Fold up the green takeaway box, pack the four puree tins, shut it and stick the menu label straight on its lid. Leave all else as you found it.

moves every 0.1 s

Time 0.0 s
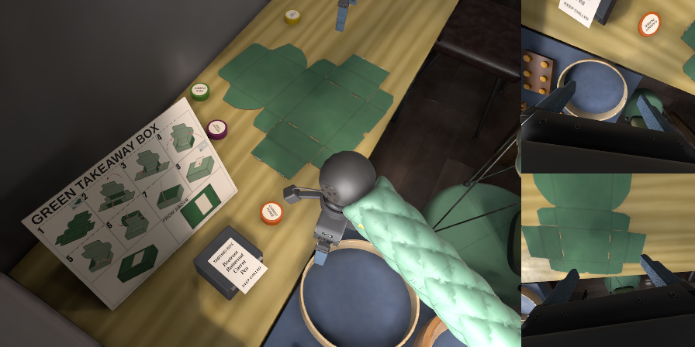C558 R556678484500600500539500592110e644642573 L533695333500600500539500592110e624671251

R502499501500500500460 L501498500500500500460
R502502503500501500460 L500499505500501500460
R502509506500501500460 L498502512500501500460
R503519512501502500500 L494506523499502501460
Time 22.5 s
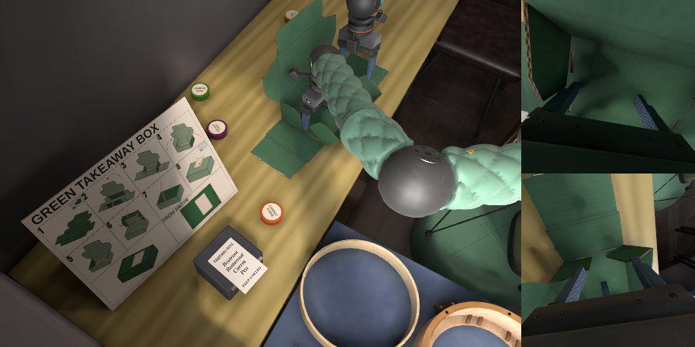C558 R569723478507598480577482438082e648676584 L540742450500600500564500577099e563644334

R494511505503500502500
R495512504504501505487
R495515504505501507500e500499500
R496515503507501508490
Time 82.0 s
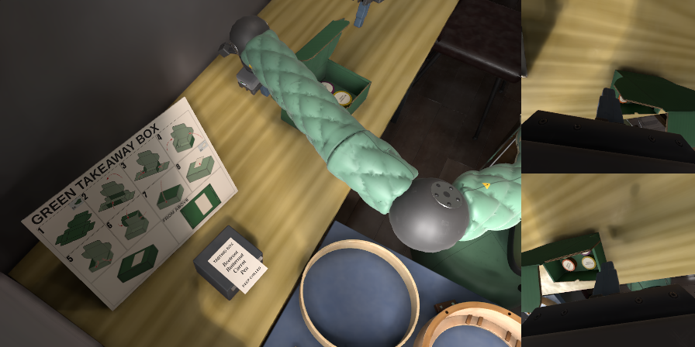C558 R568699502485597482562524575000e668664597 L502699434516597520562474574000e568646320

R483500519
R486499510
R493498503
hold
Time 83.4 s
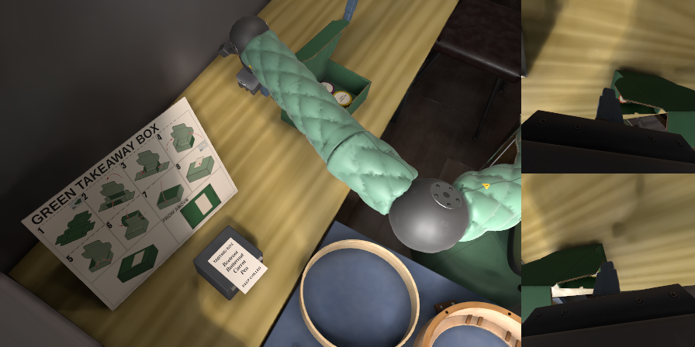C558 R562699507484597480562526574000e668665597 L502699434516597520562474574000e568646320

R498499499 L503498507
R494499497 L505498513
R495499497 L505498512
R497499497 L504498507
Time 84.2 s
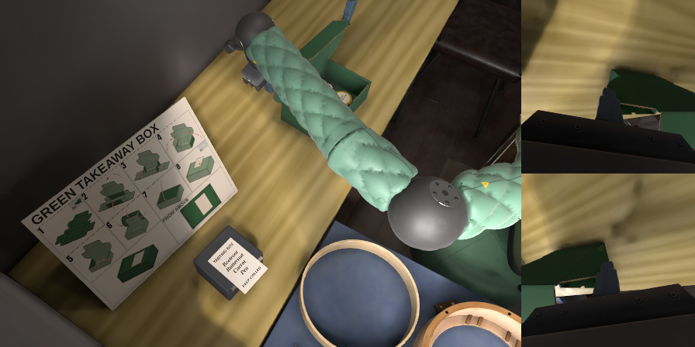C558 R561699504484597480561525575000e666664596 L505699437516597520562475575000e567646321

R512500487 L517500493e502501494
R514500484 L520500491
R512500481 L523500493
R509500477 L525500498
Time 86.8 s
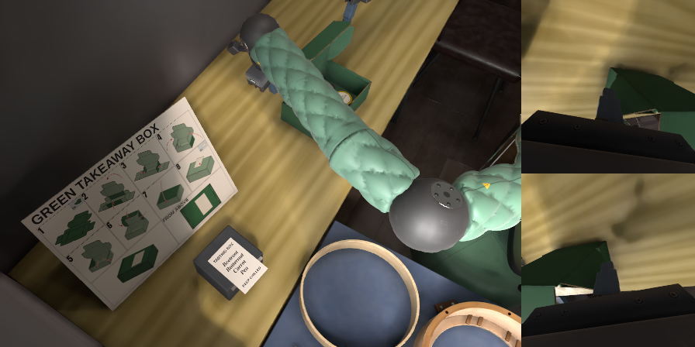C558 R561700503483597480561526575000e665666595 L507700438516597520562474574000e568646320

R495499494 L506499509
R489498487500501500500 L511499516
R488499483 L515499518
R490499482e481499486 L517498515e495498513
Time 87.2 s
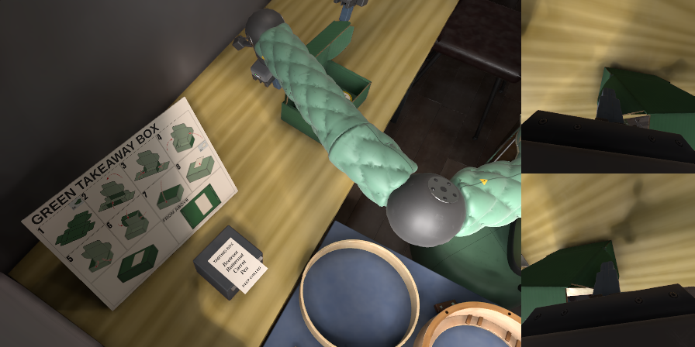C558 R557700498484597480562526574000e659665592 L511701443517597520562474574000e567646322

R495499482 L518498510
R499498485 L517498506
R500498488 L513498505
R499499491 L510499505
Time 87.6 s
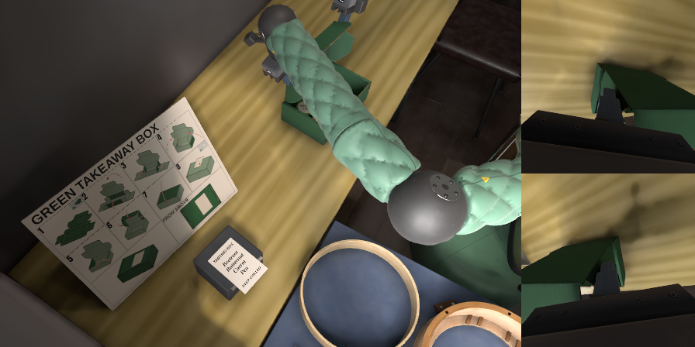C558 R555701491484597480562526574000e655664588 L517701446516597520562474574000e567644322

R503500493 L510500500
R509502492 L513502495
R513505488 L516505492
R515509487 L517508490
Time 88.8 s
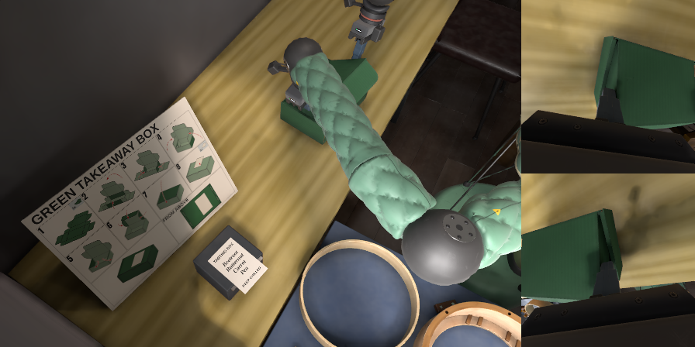C558 R568715479484597481562525574000e655669589 L531715436516597520562475575000e572651308

R500498500 L503497502e496499508
R497490503 L500490505
R495489510498500502500 L500490505
R492491517496500504500
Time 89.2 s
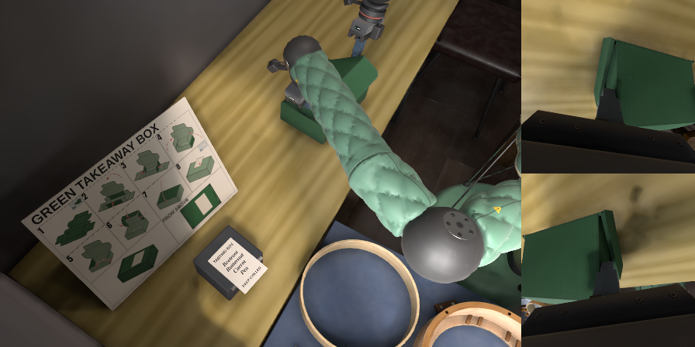C558 R567713481483596480562527574000e656669590 L531713436516597520562475575000e572650309

R481489524492500506500
R470488524490500508500 L503499502
R467492504492500507500
R469497480496500504500
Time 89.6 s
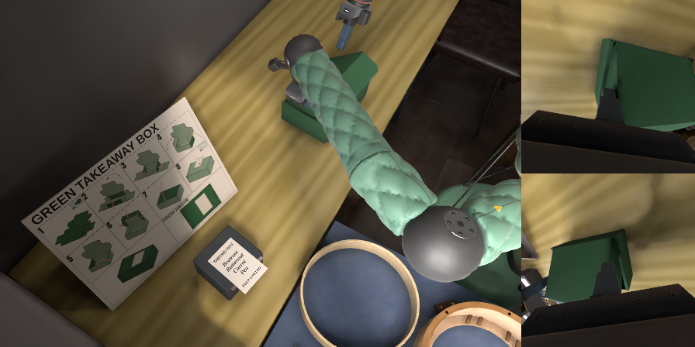C558 R555709488474591468558541570000e659674592 L531713437516597520562474575000e572650309

R472500464
R473501459500500501500e462499468 L501499500
R477503461
R481503466
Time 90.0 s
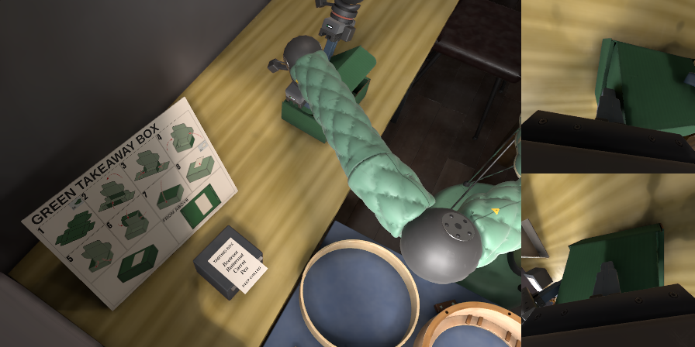C558 R543711471474591468558542570000e644673580 L531713437517597520562474574000e572651309

R489504474
R497506483 L502498500e496499506
R501506491 L500496495
L499492487
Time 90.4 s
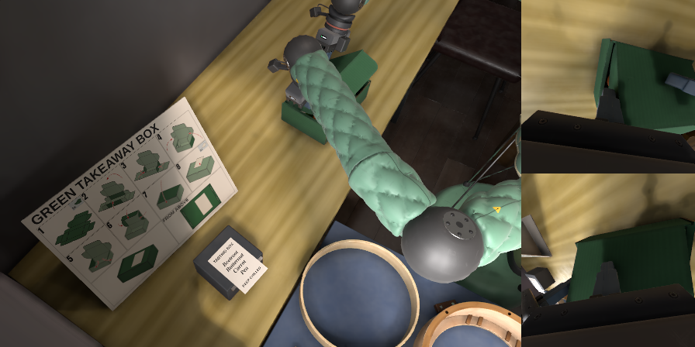C558 R539712464473591468558542570000e639673575 L531713436516597519562475575000e572649309

L510488479502500498500
L523483473503500497500
L532480472504500497500e518503470
L533480475503500498500
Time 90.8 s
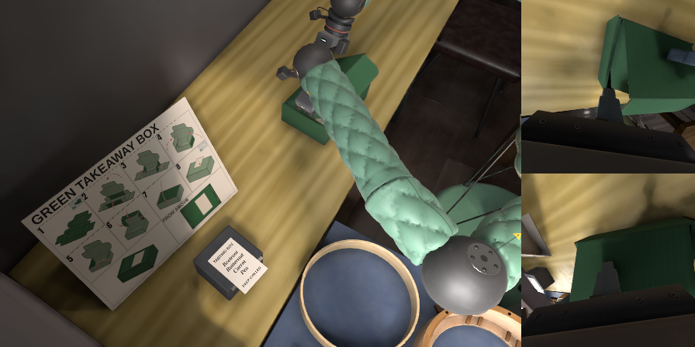C558 R539713463473591468558542570000e638673574 L539707425519595524561469573000e579651296

L528483480502500498500
L520488486502500498500
L511494493
hold
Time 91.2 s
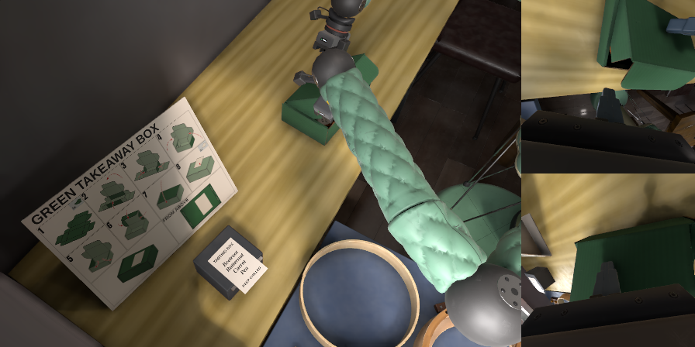C558 R539713463473591467558542570000e638674575 L547702418521594527560466573000e585653287

hold
hold
hold
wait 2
L502497500
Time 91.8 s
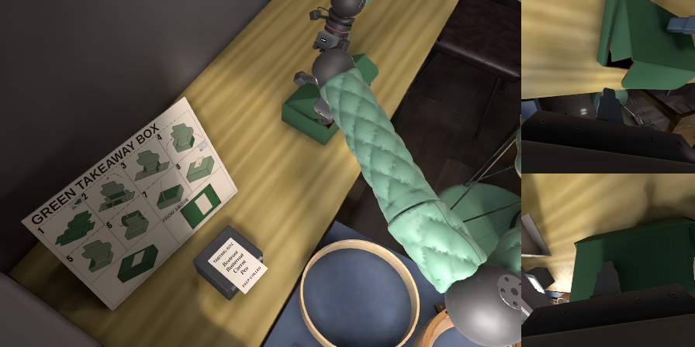C558 R539713463473591467558542570000e638674575 L547702418522594526560466573000e585653287

hold
hold
hold
L511496510500499500500
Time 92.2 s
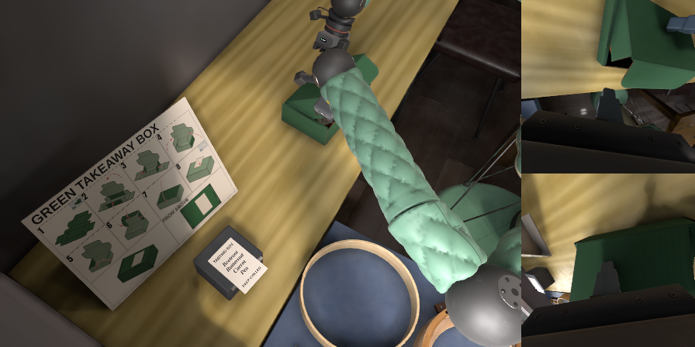C558 R539713463473591467558542570000e638674575 L548702418522594526560466573000e585653287

L520495522
L527497532500499500500e487489521
L531499539e484487527
L533500542e481489532
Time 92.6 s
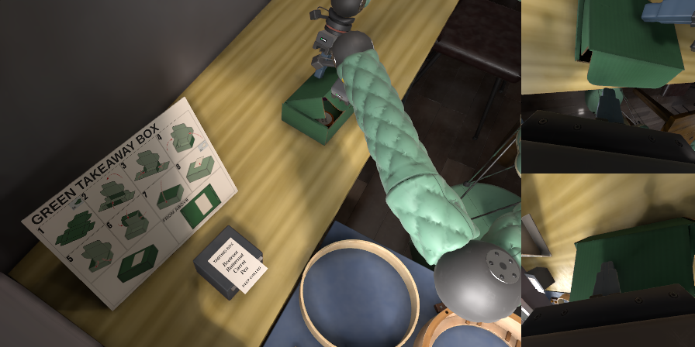C558 R539713463473591467558542570000e639674575 L560701433521594527559466573000e581648294

L533502541e481491534
R502499500 L525507531
R503500499500499500500 L515513519
R504500498 L506519510
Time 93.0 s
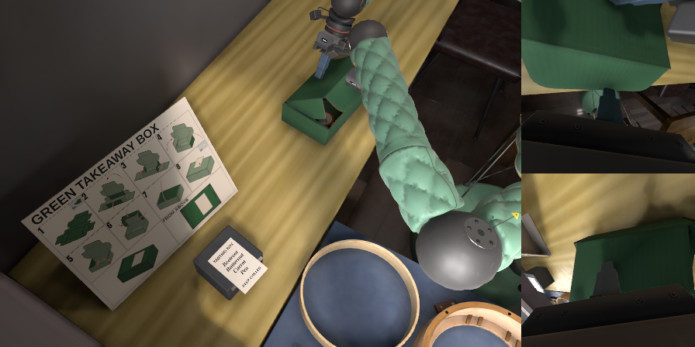C558 R540713463473591467557542570000e638674575 L569706445521594527559466573000e575646305

R504501497500499500500 L500522505
R504501498 L494522506e491509511
R503501499 L490519509
R504503499 L491518509
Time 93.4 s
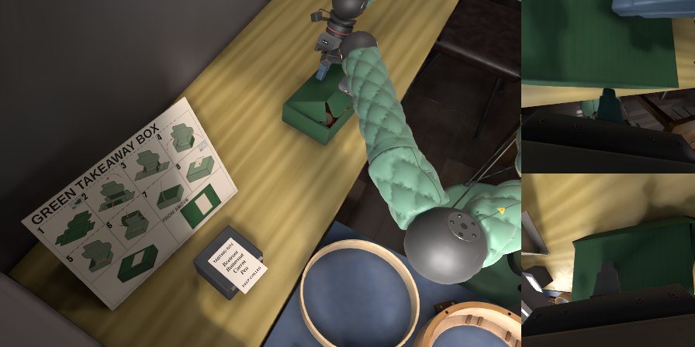C558 R540714462473591467557542571000e639674575 L566716448522594527559466573000e572648308

R505505498 L493517507
R505508498 L498512503
R505510497 L502508499
R505509498 L503502498
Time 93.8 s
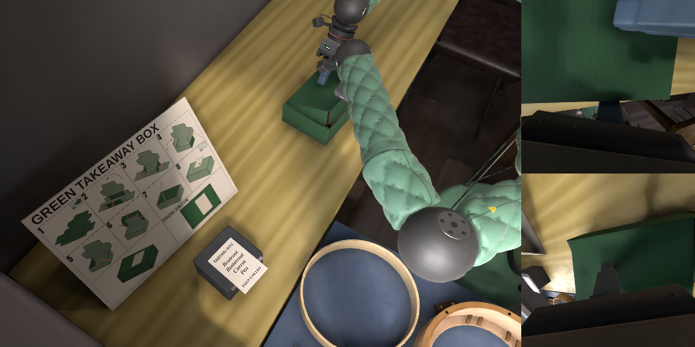C558 R542718461473591467557542571000e639676575 L565721448522594527559466573000e571651310

R504507498 L503498499
R503505499
R502502500 L501497501
hold
hold
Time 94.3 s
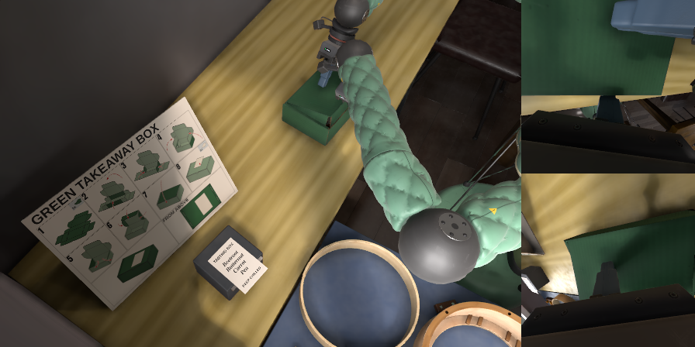C558 R542719461473590467557543570000e639677575 L565721448522594527559466573000e571652310

R502502500 L502496493
R502504500 L501493484499500501500e506500489
R502505499 L497488473498500502500e511498481
R502506500 L491484466497500502500e514499475
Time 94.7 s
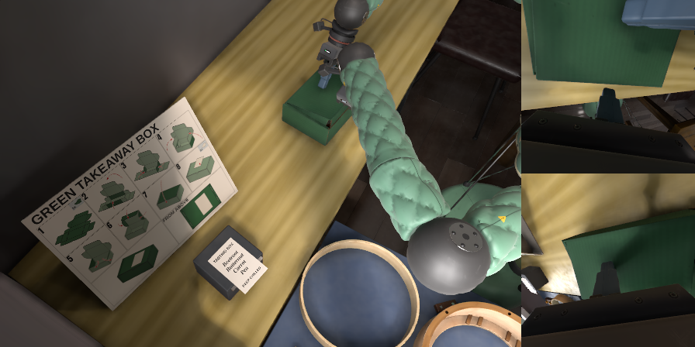C558 R543721461473591467557542570000e639678575 L564718441520595525559467574000e574651303

R502507500 L484482463496500503500e513501479
R501507500 L480481466495500504500e511500483
R501507500 L483484474496500503500e508498489
R501507501 L489489482497500502500
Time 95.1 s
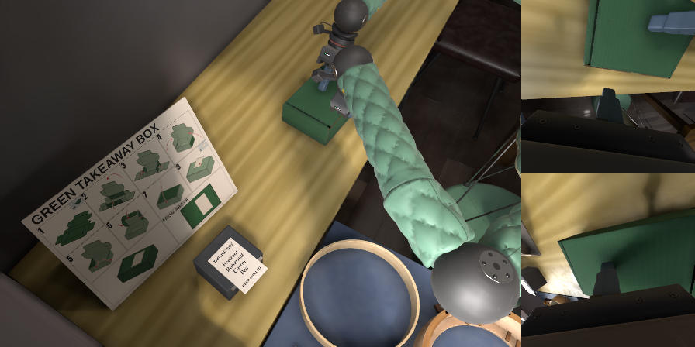C558 R543723460473591467557543570000e639679575 L557711427516597520560474575000e581650294

R501507501 L495494492
R501505501 L499497498
R501505501
hold
hold
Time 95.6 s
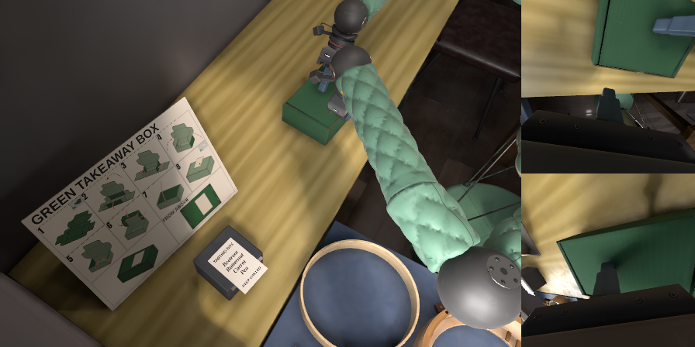C558 R543724460473590467557543570000e639680575 L555710424515597519561476576000e582650293

R501500500 L498499493500503502526
R501495501 L493500484500506505500
R504487504 L487501471500511509500
R507480510 L482501460499515512500e517511475
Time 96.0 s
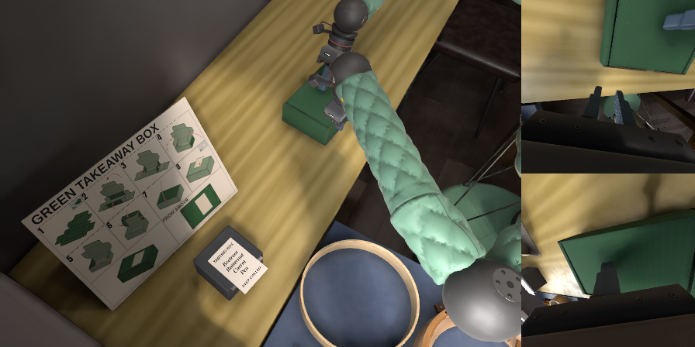C558 R543723461474591467557542571000e639678576 L552711419512598518567479571025e585653287

R514478520 L478501451499518515500e524513468
R520481531 L475502447500520516500e528519465
R525486541500499500500 L474502445500521516500e531524464
R527491545 L474502445499521517500e532524467
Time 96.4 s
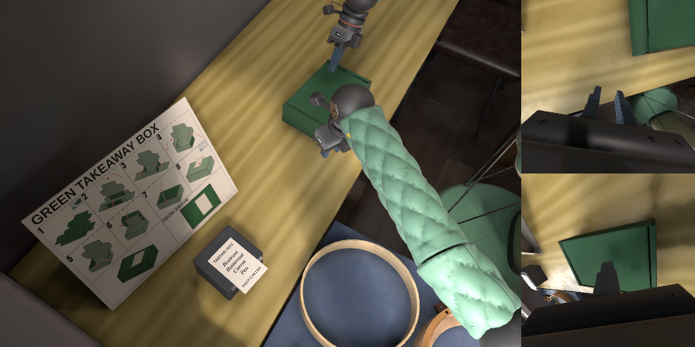C558 R551714474473591467556542571000e650676586 L540713394493598518589498546026e599661270

R526493542 L474503447499521517500e533524469
R524493538 L473503446499521517500
R518494527 L474502446499521517500
R511496518 L474502447500521516500
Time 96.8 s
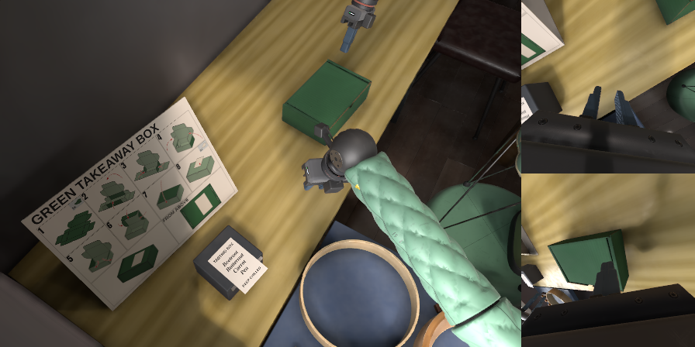C558 R561711489473590467556543571000e664676596 L528714371474594523596522516026e616673256

R505498509 L474502447500521516500
L474502446499521517500
L475500447500521517500
L476501450500520517500
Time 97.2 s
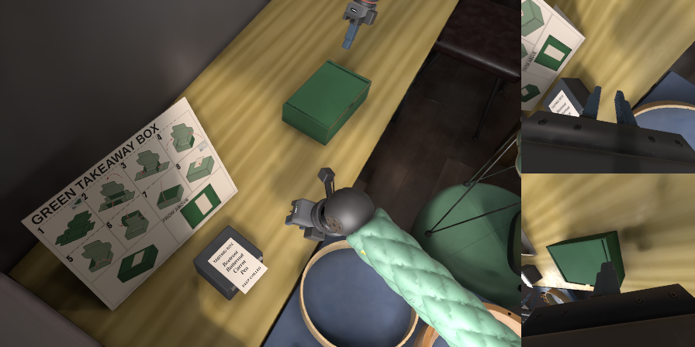C558 R562711491474591467556542571000e666676597 L516716347462586533588545486026e633682246

R502499501 L475500448500521517500e525517491
L476500448499521517500
L479500453499519516500
L481501457499517514500
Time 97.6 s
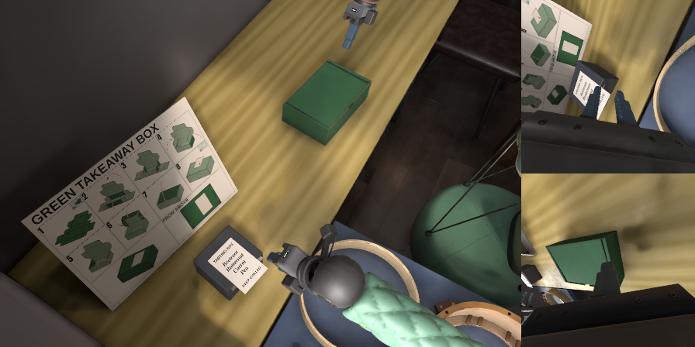C558 R562711491474591467556542571000e666676597 L506717325454576546567564462026e643689242

L486499469500513510500
R501499501 L492498482500508507500
L497498492
hold
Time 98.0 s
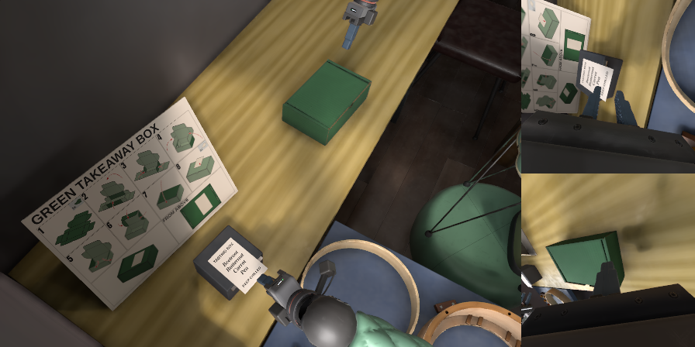C558 R562711492474591467556542571000e667676597 L501717315452570553554571454026e645690242

hold
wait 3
R502498500
hold
hold
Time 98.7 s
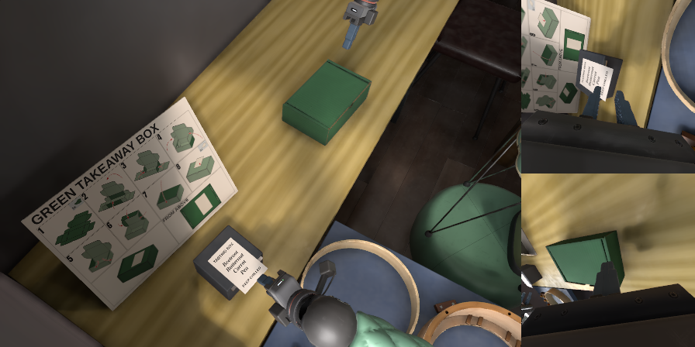C558 R562711491474591467556542571000e667676597 L501717315452571553554571454026e645690242

hold
L499505503500501500500
L496513505
L492514508
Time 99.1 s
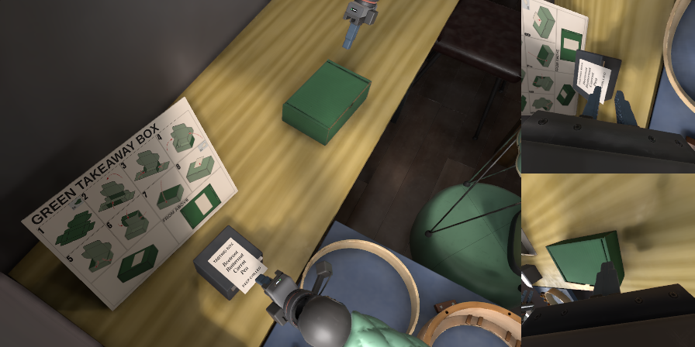C558 R562711491474591467556542571000e667676597 L499721316453571553554570453026e644689242

L490511510
L489504511
L490498511
L492492509
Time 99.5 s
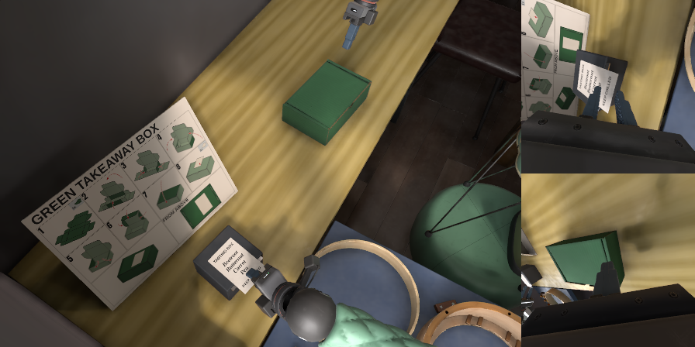C558 R562711491474591467556542571000e667676597 L494723321453571553553571453026e638686244

L495488506
L497488504
R501498500 L497490504
hold
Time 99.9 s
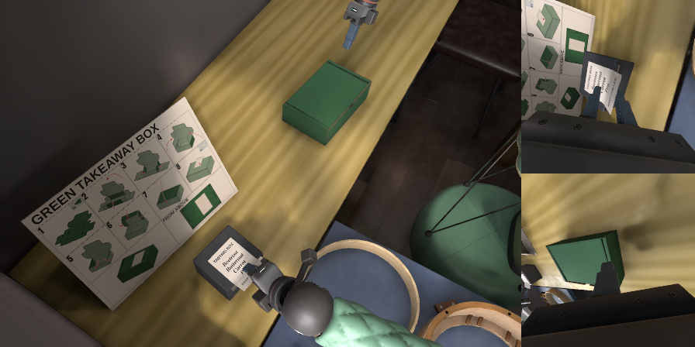C558 R562711491474591467556542571000e666676597 L493719322453571553554570453027e636685245

L498498503500500501473
hold
hold
hold
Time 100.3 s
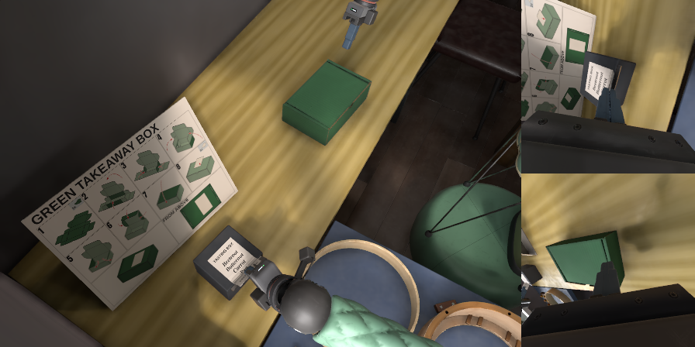C558 R562711491474591467556542571000e666676597 L492720323453571553554570453000e635685245

hold
hold
hold
hold
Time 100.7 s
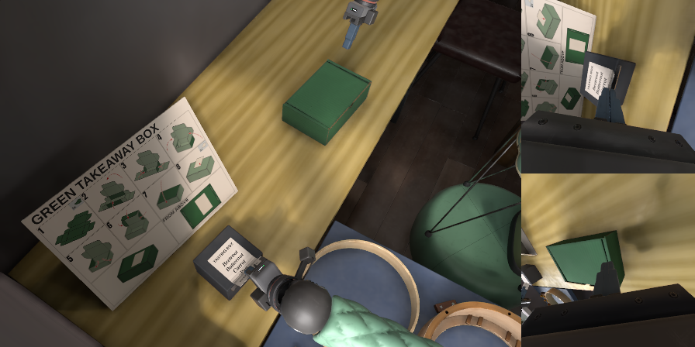C558 R562711491474591467556542571000e666676597 L492720322453571553554570453000e635685245

L501493501
L500488502
L498482504
L497478505
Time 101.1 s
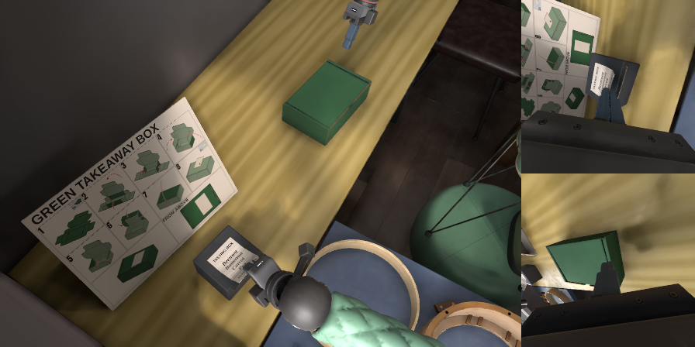C558 R562711491474591467556542571000e667676597 L491715323453571553553571453000e635684245

L495476507
L493476508
L491476509
L491476510
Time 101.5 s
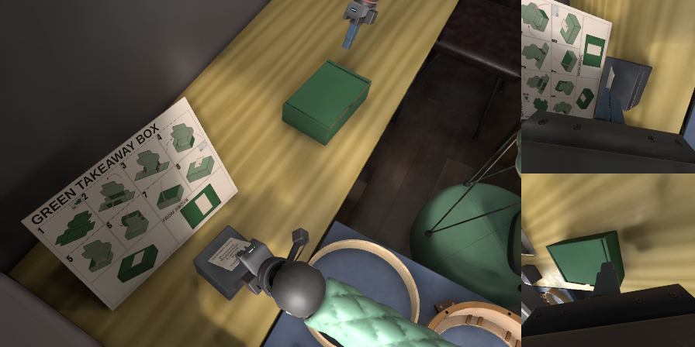C558 R562711491474591467556542571000e666676597 L487705327453570553553571454000e630681248

L498476516
L507477522
L515483533
L521492542
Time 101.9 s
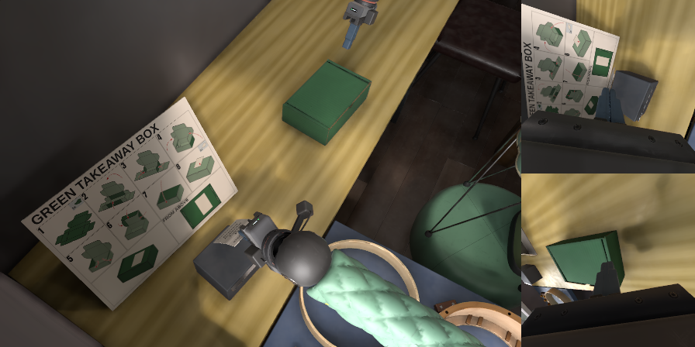C558 R562711491474591467556542571000e666676597 L491698338452570553553571453000e627679249

L524498547500499500500
L525499548
L526499549
L525499548
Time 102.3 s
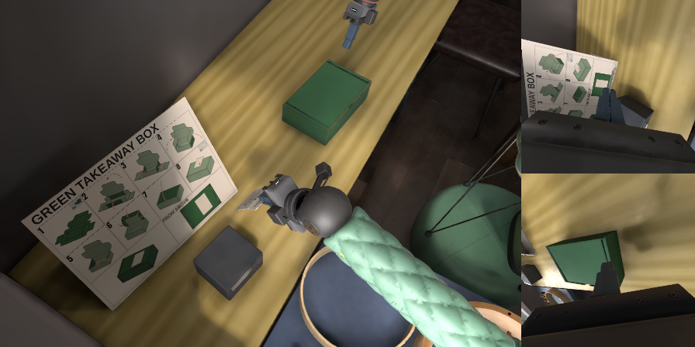C558 R562711491474591467556542571000e666676597 L501698359452571552554571454000e625678250

L525499548
L525499548500500500500
L525499549
L525499549500499500500e479480515
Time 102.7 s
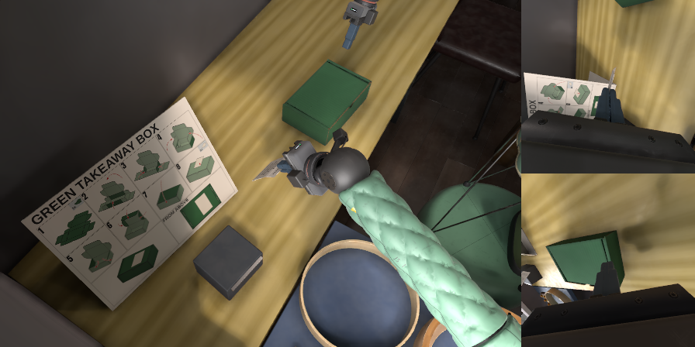C558 R562711491474591467556542571000e666676597 L511699380452571552554571454000e619675254

L525499549e478477515
L528498553e474477519
L527499551e473479521
L525500547
